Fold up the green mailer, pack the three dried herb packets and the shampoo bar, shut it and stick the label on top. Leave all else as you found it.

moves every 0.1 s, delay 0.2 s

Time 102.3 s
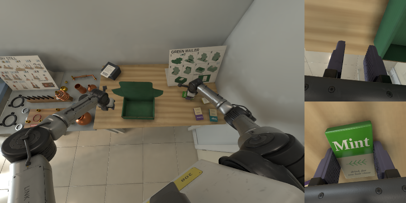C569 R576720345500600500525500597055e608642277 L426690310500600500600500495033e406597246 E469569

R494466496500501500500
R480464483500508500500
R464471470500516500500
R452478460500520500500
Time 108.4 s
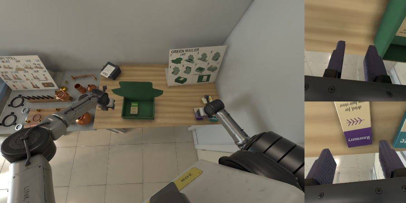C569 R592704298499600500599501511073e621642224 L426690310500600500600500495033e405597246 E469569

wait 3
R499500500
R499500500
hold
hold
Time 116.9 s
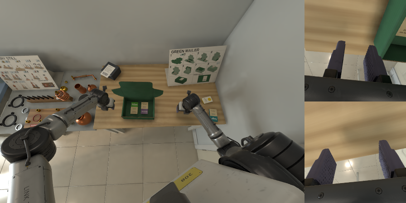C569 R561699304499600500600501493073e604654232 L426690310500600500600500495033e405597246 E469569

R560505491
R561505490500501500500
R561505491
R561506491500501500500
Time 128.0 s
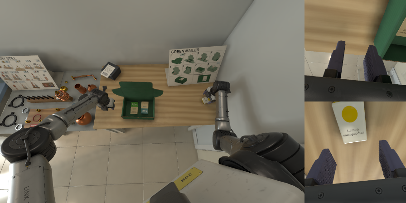C569 R607704331500600500525500403073e592657251 L426690310500600500600500495033e405597246 E469569

R507513503500501500500
R511523504
R513530504501501500500
R511530503
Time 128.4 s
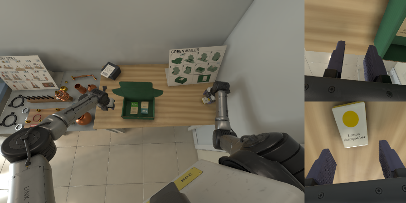C569 R610710332500600500525500403079e593657253 L426690310500600500600500495033e405597246 E469569

R506524502
R501515501
R500507500
R500502499
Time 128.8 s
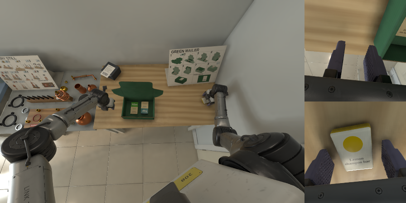C569 R613720333500600500524500403081e593656256 L426690310500600500600500495033e405597246 E469569

hold
hold
R500500500499500500494
hold
hold
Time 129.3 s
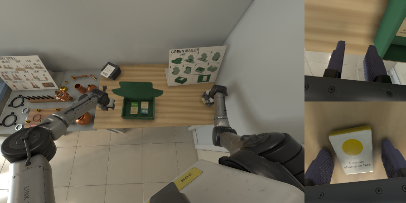C569 R613720333500600500524500403081e593656256 L426690310500600500600500495033e405597246 E469569

hold
hold
R500500500501500500494
hold
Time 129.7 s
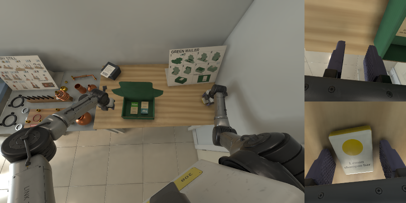C569 R613720333500600500524500403075e593656256 L426690310500600500600500495033e405597246 E469569

R500500499500500500494
R500500500
R500500500500500500494
hold
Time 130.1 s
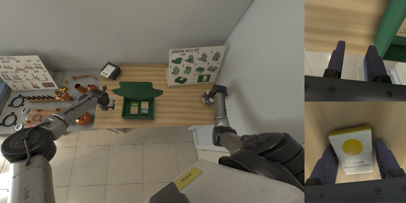C569 R613720333500600500524500403062e593656256 L426690310500600500600500495033e405597246 E469569

R500500500500500500494
hold
R500500500500500500494
hold
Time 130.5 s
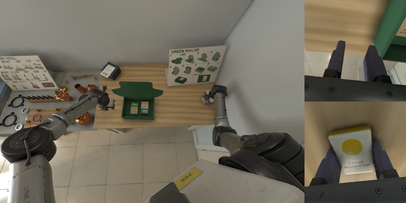C569 R613720333500600500524500403052e593656256 L426690310500600500600500495033e405597246 E469569

hold
R499490500
R497473500
R484465496500497500500
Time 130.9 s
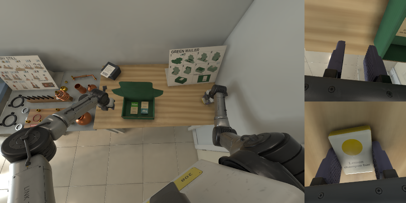C569 R613720333500600500524500403052e593656256 L426690310500600500600500495033e405597246 E469569

R463471490499491500500
R445480485499486500500e489506479
R438486483500484500500
R438488483500484500500
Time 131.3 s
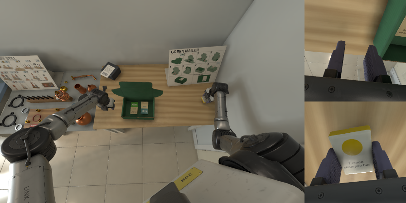C569 R602707331500600500532500405052e590658248 L426690310500600500600500495033e405597246 E469569

R437489483499484501500
R437488484499484501500
R437488484500484501500
R438489484500484500500
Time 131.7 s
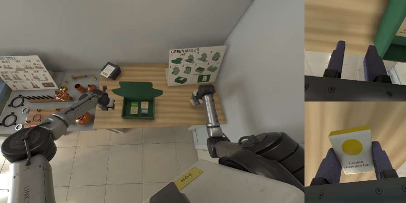C569 R579703324501600500551500414052e584660243 L426690310500600500600500495033e406597246 E469569

R437489484500484500500
R437489485500484501500
R437490487500484501500
R437492492500484500500e477501511
